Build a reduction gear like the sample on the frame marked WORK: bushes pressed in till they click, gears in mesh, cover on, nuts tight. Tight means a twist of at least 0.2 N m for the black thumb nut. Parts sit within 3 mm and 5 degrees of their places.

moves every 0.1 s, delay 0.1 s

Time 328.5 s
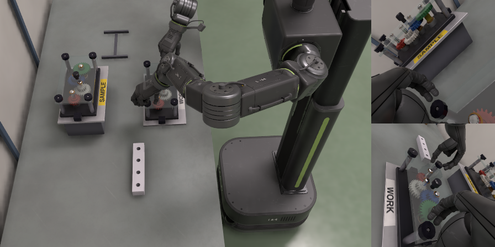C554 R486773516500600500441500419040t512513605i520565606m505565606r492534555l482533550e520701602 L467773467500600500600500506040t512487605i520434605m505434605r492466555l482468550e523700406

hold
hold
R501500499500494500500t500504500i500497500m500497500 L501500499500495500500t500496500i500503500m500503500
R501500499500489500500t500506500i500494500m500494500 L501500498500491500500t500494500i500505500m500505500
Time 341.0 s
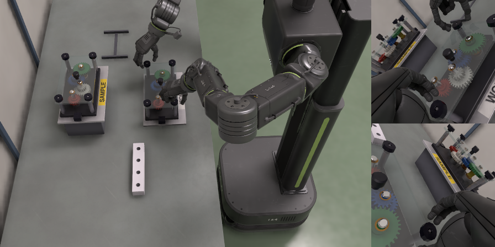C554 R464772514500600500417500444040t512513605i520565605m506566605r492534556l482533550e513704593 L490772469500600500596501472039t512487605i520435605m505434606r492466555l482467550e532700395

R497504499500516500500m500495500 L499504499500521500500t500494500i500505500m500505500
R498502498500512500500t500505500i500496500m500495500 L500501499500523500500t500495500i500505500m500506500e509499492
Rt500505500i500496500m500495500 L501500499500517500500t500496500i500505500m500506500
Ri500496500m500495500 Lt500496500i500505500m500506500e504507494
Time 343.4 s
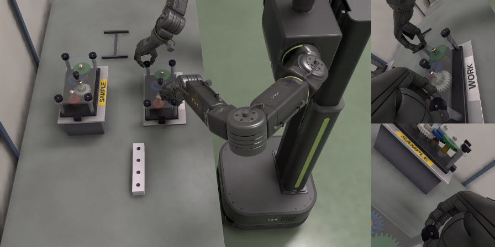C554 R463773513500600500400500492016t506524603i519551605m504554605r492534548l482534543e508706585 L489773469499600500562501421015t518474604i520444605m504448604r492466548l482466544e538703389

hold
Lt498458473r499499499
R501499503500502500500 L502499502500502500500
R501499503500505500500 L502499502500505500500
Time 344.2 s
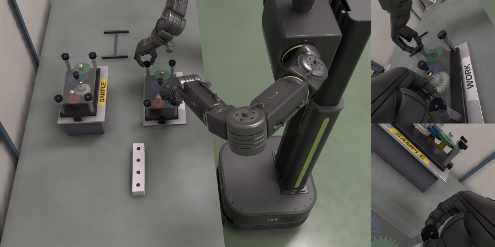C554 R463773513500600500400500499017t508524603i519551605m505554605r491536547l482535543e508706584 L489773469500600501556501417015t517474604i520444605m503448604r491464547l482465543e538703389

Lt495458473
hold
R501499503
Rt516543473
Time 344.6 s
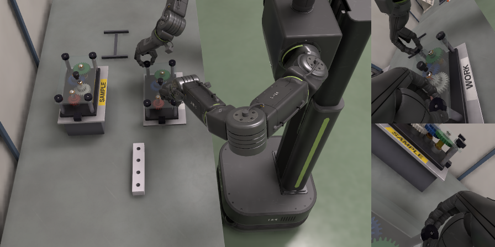C554 R463773513500600500400500501017t508524603i519551605m505554605r491536547l482535543e507706583 L489773469500600501555501416015t516474604i520444605m503448605r491464547l482465543e537703389

hold
hold
L502499503
hold
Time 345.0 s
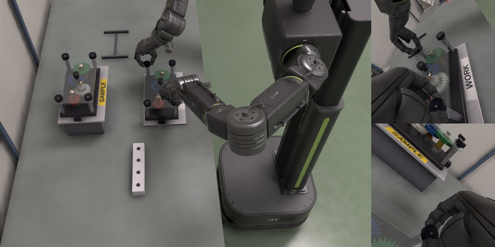C554 R463773513500600500400500501017t508523604i519551605m505554605r491536547l482535543e507706583 L489773469500600501555501417015t516474604i520444605m503448605r491464547l482465543e537703389

Rt516543472 L503499504
hold
hold
hold
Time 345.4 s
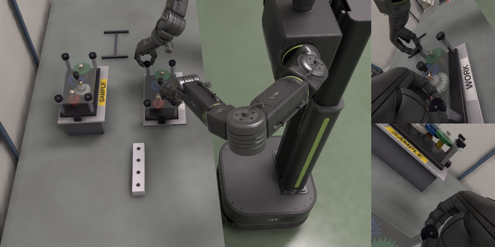C554 R463773513500600500400500501017t509523604i519551605m505554605r491536547l482535543e507706583 L490773469500600501555501417015t515474604i520445605m503448605r491464547l482465543e537702389

R501499503500503500500 L502498503499503500500
R501499503500505500500 L502498503499505500500
R501499503500505500500 L502499503500506500500
R501499503500505500500e498495493 L502499503500505500500
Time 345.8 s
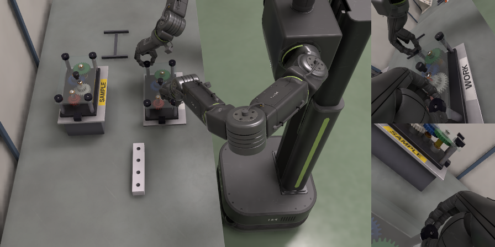C554 R463773513500600500400500503017t509523604i519552605m505554605r491536547l482535543e507706583 L490773469500600500553500415016t515474604i520445605m503448605r491464547l482465543e537702389

hold
hold
Rt516543472m499475485
hold
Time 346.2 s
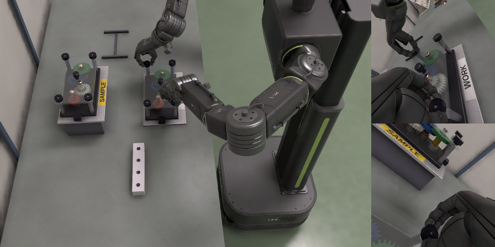C554 R463773513500600500400500506017t509523604i519552605m505554605r491536547l482535543e507704582 L490773469500600500551501414016t515474604i520445605m503448605r491464547l482465543e537703389

hold
R501499503500502500500t506525490i499488495m499486493 L502499503500502500500t497476490i498514495m501512494
R506499503500502499500t488476511i501504501m500504501 L503498503500503500500t499500500i500501500m500500501
R508498503500503500500t487468514i501506502m500507502 L503498503500503501500t499500500i500499500m500499500
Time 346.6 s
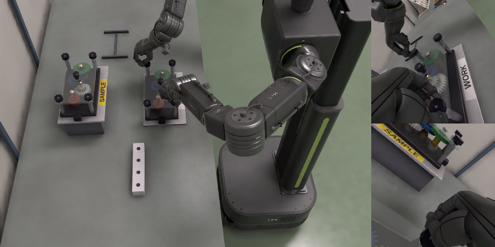C554 R462773513500600500400500507000t525549593i518548603m504550604r491536547l482535543e507704582 L489773469500600501550500413017t516476604i520445605m503448605r491464547l482465543e537703389

Rt488471511i501506501m501506501e499495495 L503499502500503501500t499500499i500498500m500498500
Rt490475508i500503500m500504500 Lt499500499i500497500m500498499
R504503503501501499500t490475508i500503500m500503500 Lt499501499i500497500m500498499
Rt489470506i500508500m500507500r500500502l500499501 Lt499508500i500493500m501493500r500500502l500500502
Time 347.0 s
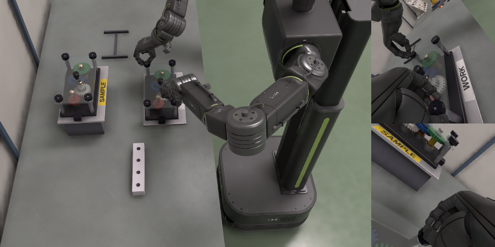C554 R463772513499600499400499510005t519538598i519554605m505556605r491536547l482535543e507703581 L490773469499600501548501412022t515478604i520442605m503444605r491464547l482465543e537703389

Rt489468506i501509500m501505500r500499503l500498505 Lt498508500i500496500m501492500r500501503l500501502
Rt489466506i501506501r500498506 Lt498505501i500498500m502495500r500502506l501502505
Rt490465505i501501501l500499502 Lt499500501m502499500r500501503l500501503
Rt490464503r500500503l500500501 Li500501500r500500502
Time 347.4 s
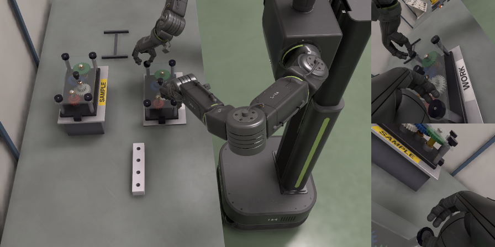C554 R462771513499600500401499511019t515530600i520563605m505561605r492534551l482533547e507702580 L490773469499600501547501412035t513485604i520438605m504437605r491466551l482467546e537703389

Rt491465502i500499500m500500501r500500502l501500501 Lr500500502l500500501
Rt491465501r500500502l500500502 L500499501m500501500
Rt492467500l501500501 Ll501500501
Rt502503501l500500502 Lr500500502l501500501
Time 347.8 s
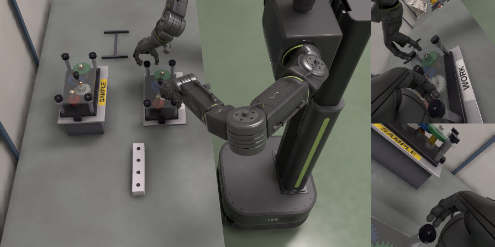C554 R463773514500600500401500510049t507499604i520561606m506561606r492534554l482533549e507702580 L490773469499600501547501412032t513483605i520438605m505438605r491466553l482467548e537703389

Rt506518502r500500501 L501499500l500500501
Rt506521501 Ll500500501
Lr500500501l500500501
Rt502506499
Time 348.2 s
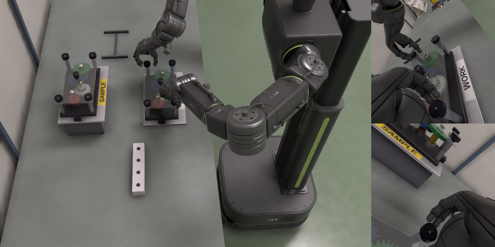C554 R463773514500600500401500510036t511513605i520561606m506561606r492534555l482533550e507703580 L490773469499600501547501412032t513483605i520438605m505438605r491466555l482467549e537703389

R501497501500499500500 L501497500500499500500
R502488502500495500500 L501488499500492500500l501500501
R504478505499491500500 L500478497500485500500e506484500
R509470512499488500500 L497471490500479500500
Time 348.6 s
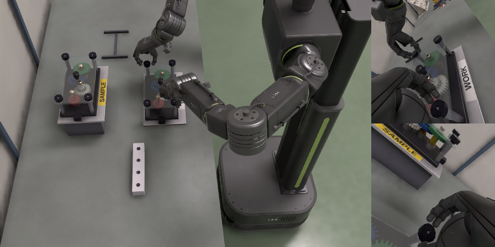C554 R463770514500600500400500506032t513517604i520561606m506561606r492534556l482533550e508701582 L489770469500600501553501416032t513483605i520438605m505438605r491466555l482467550e538701389

R515468521500487500500 L495469483500477500500
R521471529500487500500 L492472475500476500500
R524476534500487500500e532490544 L490477470499476500500
R526481537500487500500 L488481466499476500500
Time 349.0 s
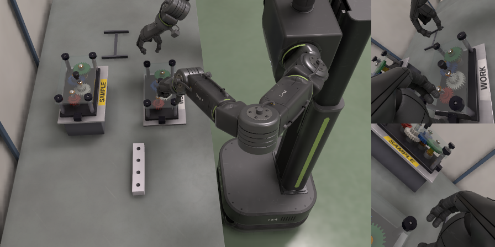C554 R468761521500600500400500493032t513517604i520562606m506561606r492534556l482533550e513698591 L487762463499600501572501430032t513483605i520438605m505438605r491466555l482467550e543698386

R526486536500487500500 L487485466499477500500
R522494530500489499500 L489493471500479500500
R516501522500491499500 L492500478500483500500
R509504513 L495503486
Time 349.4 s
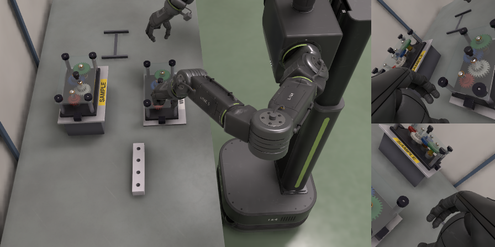C554 R476757533500600500403500478032t513517604i520561606m506561606r492534556l482533550e526698608 L483758452500600501588501453032t513483605i520438605m505438605r491466555l482467550e550698382

L498503493499495500500
hold
hold
hold
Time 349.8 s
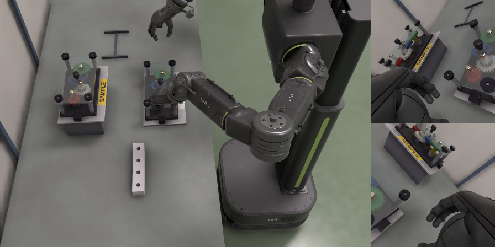C554 R477758534500600500403500476032t513517604i520562606m506561606r492534556l482533550e528699609 L482759450500600500590500457032t513483605i520438605m505438605r491466555l482467550e550698382

hold
hold
hold
L501500499
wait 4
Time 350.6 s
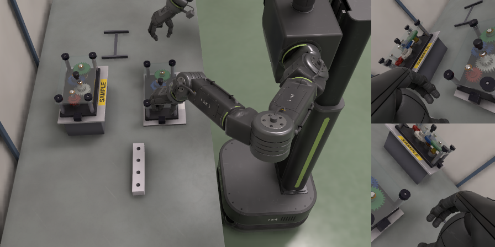C554 R477758534500600500403500476032t513517604i520561606m506561606r492534556l482533550e528699609 L483759449500600500590500457032t513483605i520438605m505438605r491466555l482467550e550698382

hold
hold
hold
hold
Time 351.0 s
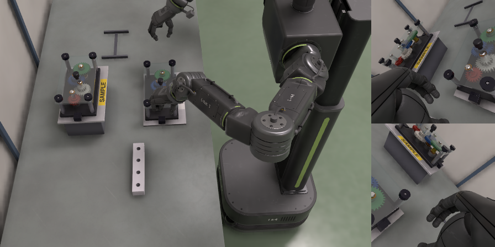C554 R477758534500600500403500476032t513517604i520561606m506561606r492534556l482533550e528699609 L483759449500600500590500457032t513483605i520438605m505438605r491466555l482467550e550699382

hold
hold
hold
hold
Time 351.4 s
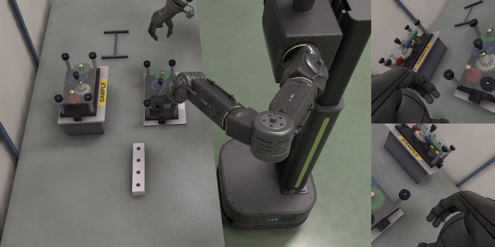C554 R477758534500600500403500476032t513517604i520561606m506561606r492534556l482533550e528699609 L483759449500600500590500457032t513483605i520438605m505438605r491466555l482467550e550699382

done
